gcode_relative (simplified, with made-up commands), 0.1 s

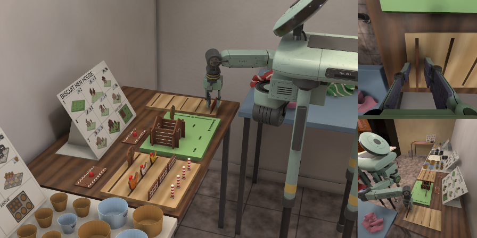R 526 -272 45, 1 -17 -98, 100 4 0, 33. Base. Camera 57 1610 926, 29 -85 -45, -95 -33 1

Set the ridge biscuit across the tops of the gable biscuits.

G91 G1 X0.0 Y0.0 Z-0.6 A0.0 B0.0 C0.0 S33.2
